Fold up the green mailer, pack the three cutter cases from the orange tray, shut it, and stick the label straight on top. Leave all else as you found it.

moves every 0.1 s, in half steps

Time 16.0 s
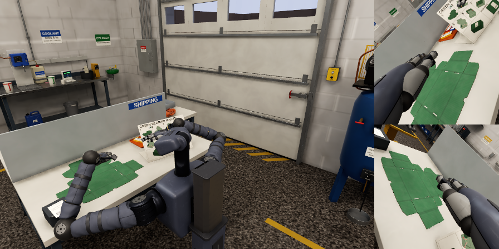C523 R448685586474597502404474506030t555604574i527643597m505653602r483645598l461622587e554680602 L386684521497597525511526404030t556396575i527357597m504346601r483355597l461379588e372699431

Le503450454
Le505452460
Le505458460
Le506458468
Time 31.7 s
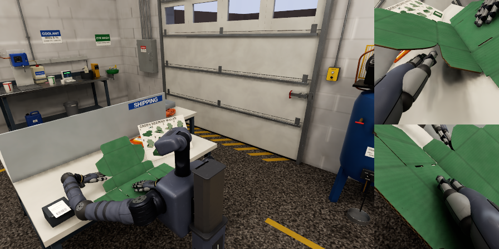C523 R429752546470594514414467538027t555604575i526640600m504651605r482642601l460623585e524745579 L350740552517595525445530422030t556397574i526356597m505347602r483355597l460378586e376707465

R492452497488504475500m501488511r500493506e419476509 L428468427490484505500e479470447
R490426499488506475500i499496504m501489509r500497502e403464510 L435466426492482503500l500499499e482472443
R488400503489508477500i501505495r500505495e390452503 L443466424496480502500e486480437
R486390503489508479500i501507493m500510491r500508493e389430509 L447466424498478502500l500499498
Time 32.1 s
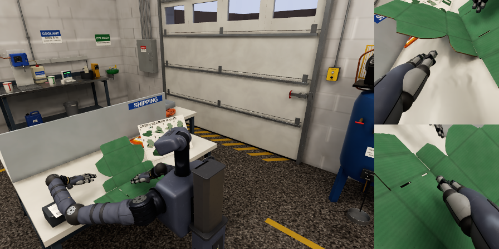C523 R428735546486599507412485544020t555604575i526638602m505639615r482640603l460623586e504738581 L336732535512597522456525414029t556396574i526356597m505347602r483355597l460377586e372701453

R484390505489506479500i501507493m500512489r500507493e404384536 L447466424498478502500l500498497
R490414505493506484500m500510491e439378546 L460474443498484500500l500499498
R498458504497504492500m500505495e476432525 L482488475500492500500
Re497484508
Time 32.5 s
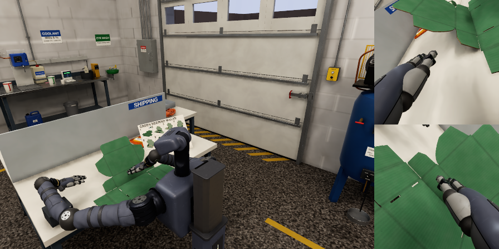C523 R426720546496600503412495548029t555604575i527643597m505653603r482645597l460623586e490718587 L328728525509597523465525410029t556396574i526356597m505347602r483355597l460378587e371699443

hold
Ll500498498
hold
R500500498 Ll499498497
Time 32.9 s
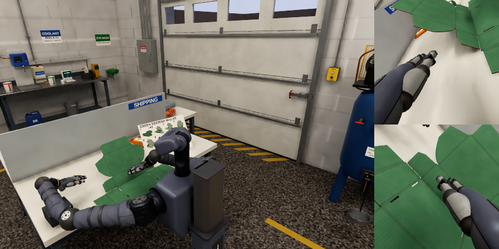C523 R426720546495600502412495548030t555604575i527643597m505653603r482645597l460623586e490718587 L329728525509597523465524410029t556396574i526356597m505347602r483355597l460377585e371699443

L502500500
hold
L500500498l500499499
Ll500498498
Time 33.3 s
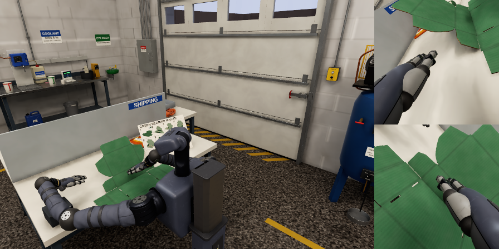C523 R426720546495600502412495548030t555604575i527643597m505653603r482645597l460623586e490718587 L329728525509597523465524410029t556396574i526356597m505347602r483355597l460378586e371699443

Ll500498497
B499500500
B491500500
Ll500499499 B477500500
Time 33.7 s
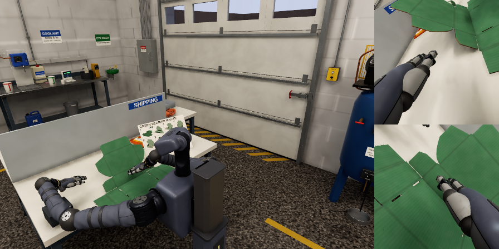C523 R427721545496600502412495548030t555604575i527643597m505653603r482645597l460623586e491718586 L330729524509597522465524410029t556396574i526356597m505347602r483355597l461378587e372699442

Ll499498498 B462500500
B451500500
Ll500498498 B446500500
B448500500
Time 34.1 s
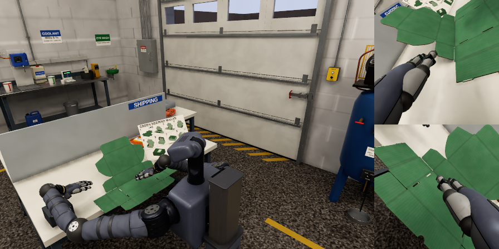C523 R444720529495600503412495548030t555604575i527643597m505653603r482645597l460623586e505718573 L346727508509597523465524410029t556396574i526356597m505347602r483355597l460376585e386699428

Ll500499498 B457500501
Ll500500499 B470500501
Ll500501501 B486500500
hold
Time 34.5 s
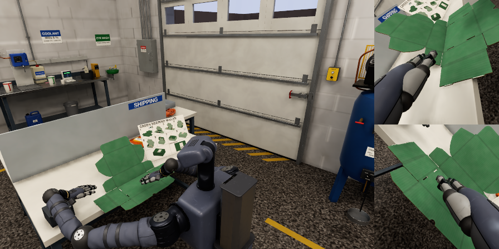C523 R452720521495600503412494548030t555604575i527643597m505653603r482645597l460623586e515718563 L354727500508597523465525410029t556396574i526356597m505347602r483355597l460376584e396699418

hold
hold
hold
hold
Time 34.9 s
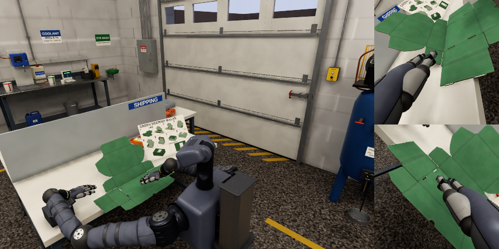C523 R451720522495600503412495548030t555604575i527643597m505653603r482645597l460623586e515718563 L354728501509597523465524410029t556396574i526356597m505347602r483355597l460377585e396699419

hold
hold
hold
hold
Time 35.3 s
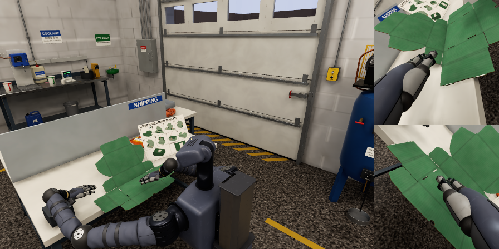C523 R451720522495600502412495548030t555604575i527643597m505653603r482645597l460623586e515718563 L354728501509597523465524410029t556396574i526356597m505347602r483355597l460377585e396699419

Rt502499500i500499501
Rt516486508i498493508m500496504r501499502
Rt523459526i497482517m499485513r502491509l501498502
Rt506430542i496474521m499468520r503483515l504492508
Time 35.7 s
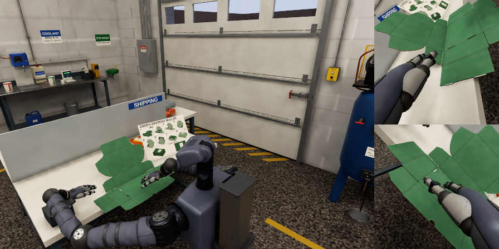C523 R451720522495600502412495548043t576579591i524631610m504643612r483639604l461621587e515718563 L354728501509597523465524410029t556396574i526356597m505347602r483355597l460377585e396699419

Rt465412542i496474517m499466516r504470519l508488512
Rt444424525i497480511m500471509r503472515l509487512
Rt455454506r502481508l506492507
Rt478478497m500493501l503496503
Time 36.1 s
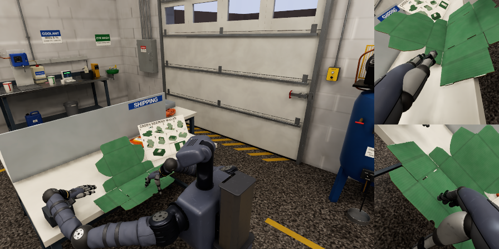C523 R451720522495600502412495548096t524493625i521607624m504608625r487608621l470608600e515718563 L354728501509597523465524410029t556396574i526356597m505347602r483355597l460377585e396699419

Rt488492498l502496503
Rm500499500
R495500508t496509501i500489502m500493500r500493500l501495503e506492506 L514504499
R486502527500504500500t499516501i500483501m500487500r500487500l501491505e517476521 L549514493504496500500
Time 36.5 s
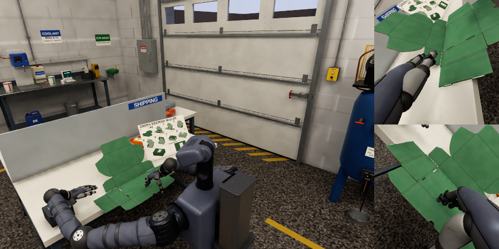C523 R450720523495600502412495548092t515494624i521599626m504603625r487603621l472602604e515717564 L356729501509597523465525410029t556396574i526356597m505347602r483355597l460377585e396699418

R479502545500508498500t500514501m500488500r500487500l500491504e522458531 L581522487508492499500
R475502552498508498500t500511500i500490500m500488500r500487500l500491504e528454534 L597524484508492497500
R472502556498508500500t500505500i500494500m500489500r500494500l500493503e530454532 L603526487508492497500
R472504558498508500500t500505500m500495500r500494500l500493502e523468521 L607528487508492497500
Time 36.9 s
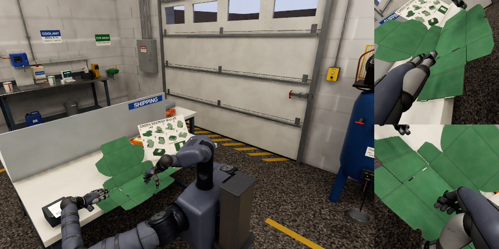C523 R445721534497600502415496553065t515507625i521586625m504588625r487589621l472592608e521708571 L374733499508595529471530409029t556396574i526356597m505347602r483355597l460377585e400705397

R474504558500508500500t500501500i500499500m500501500r500496500 L607528487508492497500
R472504556500508500500t500508500i500496500m500499500 L605526487508494497500
R472502556500510500500t500501500i500499500m500497500 L605526487508494497500
R472504556500510498500t500507500i500495500 L605528487508492499500
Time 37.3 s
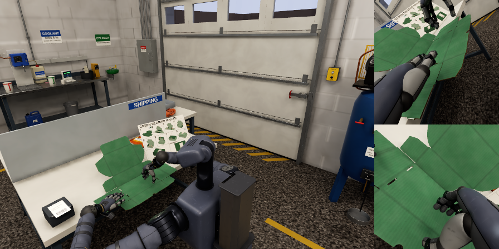C523 R438722548498600501419498559057t515512625i521583625m504585625r487585621l472587609e523706572 L400740496508593535478536409029t556396574i526356597m505347602r483355597l460377585e405704382

R472504556498508498500t500497500i500502500 L605530487508492499500
R470502556498508500500i500502500 L605528489508492497500
R472502556500508500500 L603528489508492497500
R474504554500508500500 L597524488508494497500
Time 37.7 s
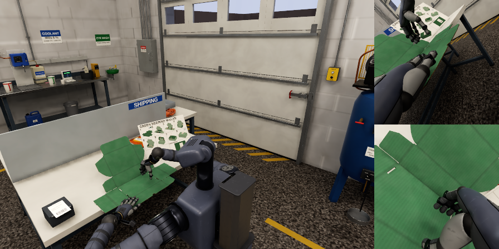C523 R432723560500600500423500564060t515510625i521584625m504584625r487585621l472587609e522705572 L423746493507591542484542411029t556396574i526356597m505347602r483355597l460377585e409702374

R475502548500508500500 L591522490508494499500e517526487
R477508545500506500500 L586526496506494498500e522558493
R477516541500504500500 L578532503506496498500e528578500
R480532533500504500500 L559540514504496498500e529584512
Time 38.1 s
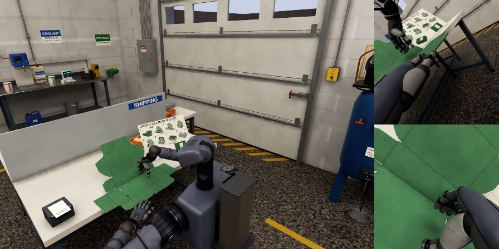C523 R427725570500600500426500567060t515509625i521584625m504584625r487585621l472587609e520704571 L441752493506588546488547412029t556396574i526356597m505347602r483355597l460377585e414713372

R483546521 L540548527e524580526
R487552513 L524548534
R489548511 L516540535
R494542506 L504526536
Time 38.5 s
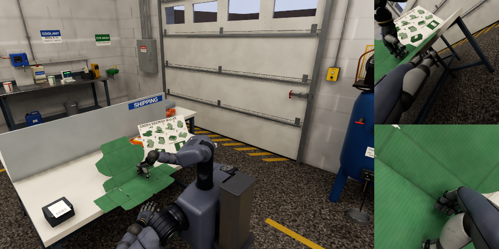C523 R424736573500600500426500567060t515509625i521584625m504584625r487585621l472587609e520708570 L446762500507588546489547412029t556396574i526356597m505347602r483355597l460377585e419728378

R498532502 L488508537
R500522500 L482486533
R502520498 L482468525
R502522498 L485454519
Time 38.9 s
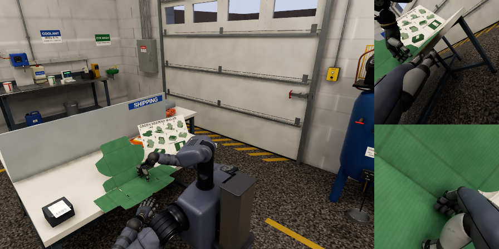C523 R424738573499600500426499567060t515509624i521584625m504584625r487585621l472587609e520710569 L443758506506588546489547412029t556396574i526356597m505347602r484356598l461378586e416730385

L485440515
R500522500 L479436521
L470438528r498499499l499499498
L460450537
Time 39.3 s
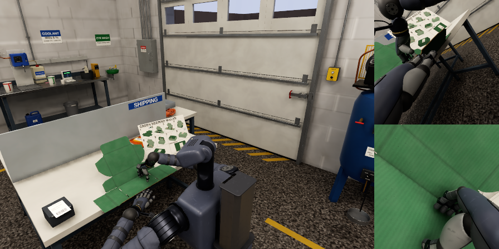C523 R424738573499600500426500567060t515509624i521584625m504584625r487585621l472587609e520710569 L438746511507589546489546412029t556396574i526356597m505347602r483357599l461380589e411726390

L453460543r498498499
Rt499500500m501500501 L451476545
L453490543
L457502539r499501501l498497496
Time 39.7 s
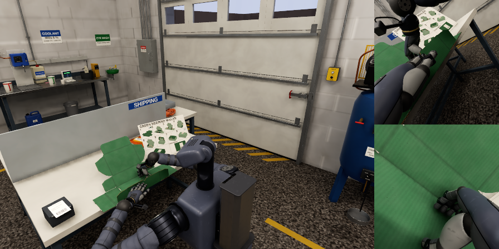C523 R424738573499600500426499568059t516511624i521584625m504585625r487585621l472587609e520710569 L429741519506588546488547412029t556396574i526356597m505347602r482355598l462379587e407723398

L462510536r500502502
Rt497498500 L472512524r501500499l497497497
L485508511r501500500l496497497
Rt497497500 Lr500498498
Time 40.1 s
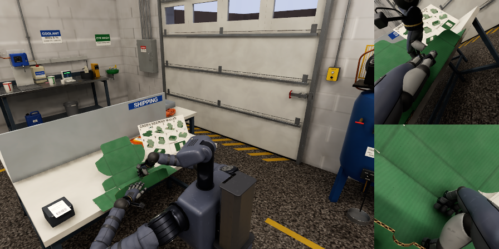C523 R424738573499600500426499568059t516511624i521584625m504585625r487585621l472587609e520710569 L425742523506588547488547413029t556396574i526356597m505347602r483356598l461376583e406723402

Ll496498498
Rt496496500m501498501
L509500491l497499498
L526494470r500501501l498500499
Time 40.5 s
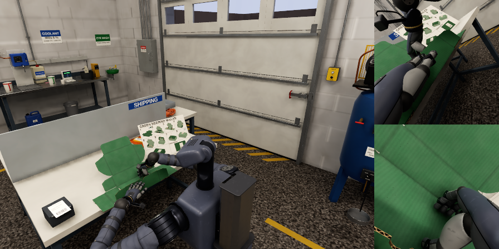C523 R423738573499600500426499568059t516510624i521584625m504585625r487585621l472587609e520710569 L426741521506588547488548413029t556396574i526356597m505347602r483355597l459374582e406723401

L533496450r500500499l498500500
Rt495496500 L526504442r500500499
L514516437r500500499l499501501
L504522436l499501500
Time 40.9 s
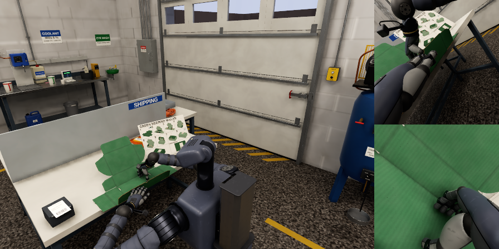C523 R423738573499600500427499568059t516510624i521584625m504584625r487585621l472587609e520710569 L431742508506588547488548413029t556396574i526356597m505347602r483355597l459374581e408720389

Rt495495500 L492526437l500501501
Rt495495500m501499500 L482528437496498500500l500502502
L464522436486496499500l500502502
Rt494495500m501499500 L444512434476492500500l501502503
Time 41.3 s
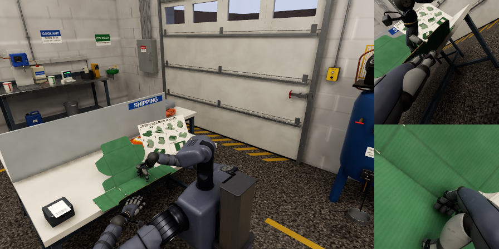C523 R423738573499600500426499568059t515510624i521584625m504584625r487585621l472587609e520710569 L426747494504591542490542410029t556396574i526356597m505347602r483355597l459376583e411709375

L428504433472490502500l501501502
Rt495494500 L428502435470490502500
L447502453476492500500
L477502481
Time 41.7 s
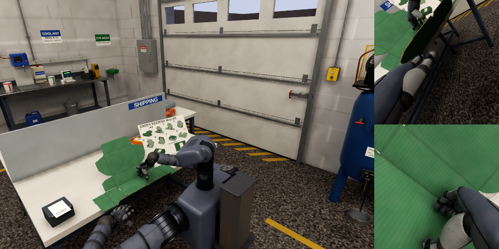C523 R423738573499600500426500568059t515510625i521584625m505584625r487585621l472587609e519710569 L413748481501597525496525403029t556396574i526356597m505347602r483355597l460377585e413696367

hold
Rt495493499 L498500502
Rm500500501
hold
Rm499500501 L479500517496504502500
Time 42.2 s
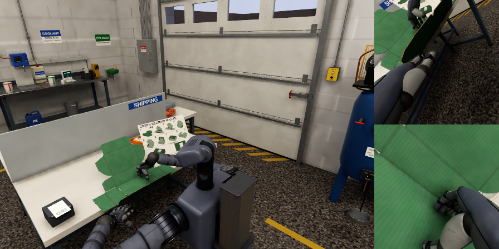C523 R423738573499600500426499568061t514508624i521584625m504584625r487585621l472587609e520710569 L412748481501597524495524403029t556396574i526356597m505347602r483355597l460377585e413696367

L450498537492510501500
Rt497496500 L435480544486512501500
Rt498496500 L431454538478512503500
R506522500t499497500 L443436538472512504500r500501502
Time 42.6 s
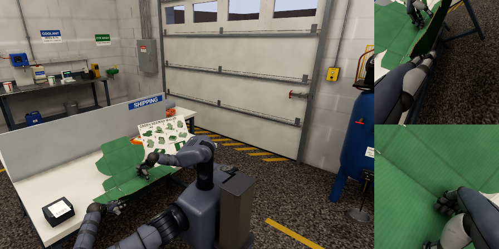C523 R423738573499600500426499567062t513507624i521584625m504584625r487585621l472587609e520710569 L398741488501599511486511402029t556396574i526356597m506347603r483356597l460377585e406704380

Rm500501501 L463432550468512504500r499500500e453502613
Rt499498501 L482438559468512506500m498499498
Rt500498501 L498444566467512508500r500499499
L512454565467512508500m498498497
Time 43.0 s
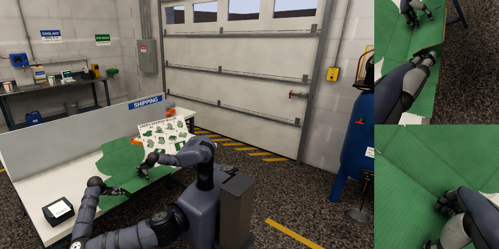C523 R423738573499600500426499567061t513508625i521584625m504584625r487585621l472587609e520710569 L396727500497599487477486404028t556396574i526357597m504348603r482355597l460377585e397703407

Rt501499500i500499500 L522462562469514508500m498498498
Rt502506500i500496500m500498500 L532474556471514510500m500499499
Rt502514499i500492500m500496500 L541484549473514510500m501500500
Rt503518498i500492499m500495499 L546500535482512507500i501499498
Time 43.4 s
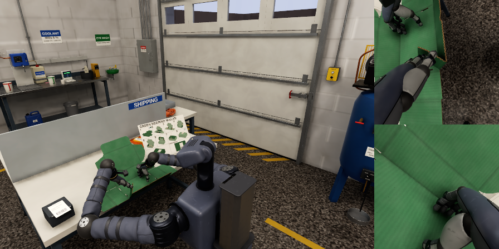C523 R424738573499600500426499567057t514510624i521579625m504584625r487585621l472587609e520710569 L403722510488594467469465412029t556396574i526357598m504347601r482355597l460377585e396696431

Rt502515499i500496500m500496500 L545516519492508501500
Rt501509499i500501500m500498500 L530520508i501499498
Rt501504500i500504500m500501500 L510512503500500500500
Rt501500500 Li501499499
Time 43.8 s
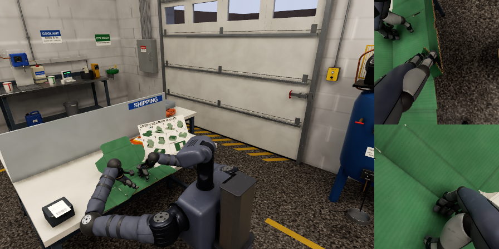C523 R424738573499600500426500567049t515516624i521577625m504581625r487585621l472587609e520710569 L409724511486593466467463413029t556396574i526357596m504347601r483355597l460377585e397697435

Rt501498501i500505501 L498502504
Rt501497501i500505501m500502501 Li502499499
Rt500496501 L482494499500498498500i501500501
L456484493502496498500
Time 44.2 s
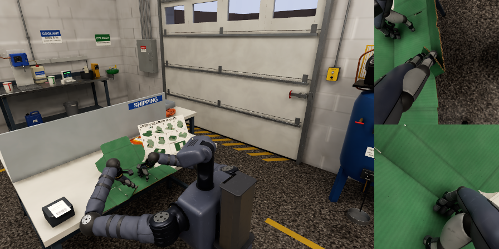C523 R424738573499600500426500567050t515515624i521579625m504582625r487585621l472587609e520710569 L408724511487593466468463413030t556396574i527355595m504347601r483355597l460377585e397697434

Rm500502500 L445488480510492497500
L448506465522488493500i500501500
Rt500496500i500504500 L457522453529486490500i500501501
L461532447529484492500e503524390
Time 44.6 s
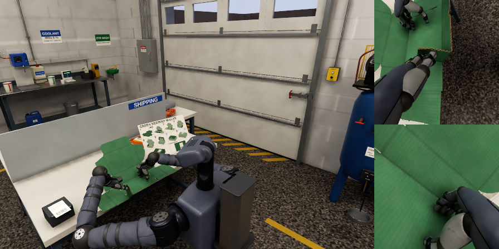C523 R424738573499600500426500567052t514515624i521580625m504583625r487585621l472587609e520710569 L396725503495598482475481405029t556396574i527356597m504347601r483355597l460377585e396700420

L466518462516478495500
L467492488498472498500
L467476510486468499500
L467470516482468501500
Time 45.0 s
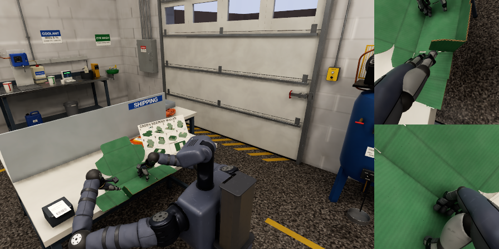C523 R424738573499600500426499567052t514514624i521580625m504584625r487585621l472587609e520710569 L390722500500598479496479402029t556396574i527357597m504347601r483355597l460377585e396699413

L465470516482468501500
L465470518484468501500
L466482538486468499500
L465500570490470499500
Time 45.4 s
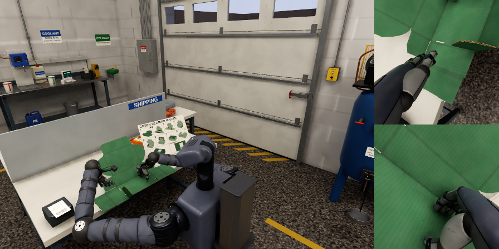C523 R424738573499600500426499567052t514515624i521580625m504584625r487585621l472587609e520710569 L382717506507595470519469407029t556396574i527357597m504347601r483355597l460377585e395693424

L466510592492470499500
L466512600494470500500
L466512598494470500500
L466514594494472500500
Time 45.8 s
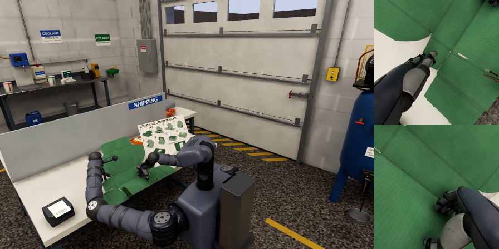C523 R424738573499600500426499567053t514514624i521580625m504584625r487585621l472587609e520710569 L375719526516593467540463416029t556396574i527357597m504347601r483355597l460377585e400689447

L471524576496480500500
L481546547500490500500
L495544512
L516516477502496502500
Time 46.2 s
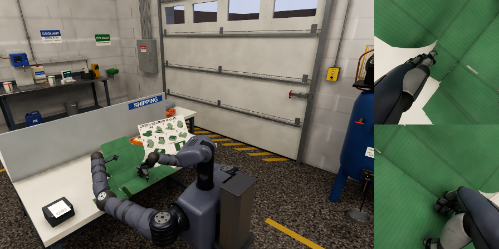C523 R424738573499600500426499567053t514514624i521580625m504583625r487585621l472587609e520710569 L374726533519593467546462419029t556396574i527356597m504347601r483355597l460377585e406688460

L535490458500494502500e466516430
L551484453500492500500e468510432
L560488466498492498500i499502503
L569494486498492498500i499503503
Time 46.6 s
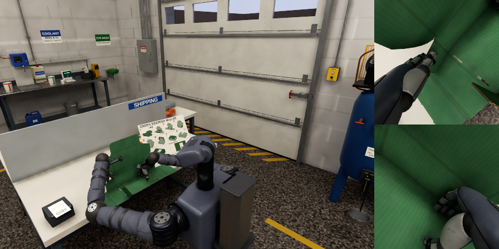C523 R424738573499600500426499567053t514514624i521581625m504584625r487585621l472587609e520710569 L385722525520593469551464422030t556396574i526355595m504347601r483355597l460377585e400691446

L573496511498490498500
L574500535498490498500i502502502
L569506553498492498500
L560518564498492498500i504500500
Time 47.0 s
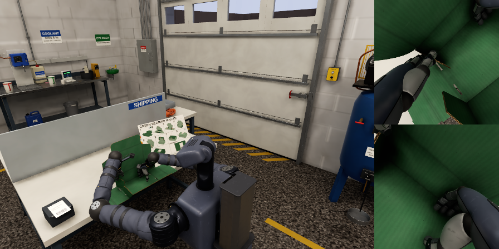C523 R424738573499600500426499567053t514514624i521581625m504584625r487585621l472587609e520710569 L401722532523593471558463427029t556396574i523357598m504347601r483355597l460377585e402692450

L544526565500492498500
L522528560500494500500i505500499
L505522544500496500500
L498512524
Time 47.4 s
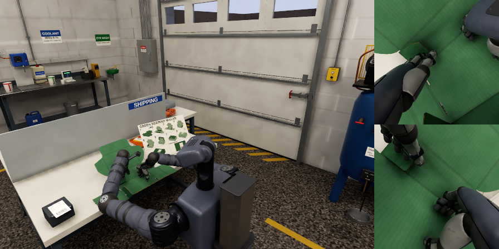C523 R424738573499600500426499567053t514514624i521581625m504584625r487585621l472587609e520710569 L406727543524593472561463430029t556396574i529358597m503347602r483355597l460377585e407693461

Li499499499m501501501
L498502502500500500500i498499500
Lm501501502
Lm501500501
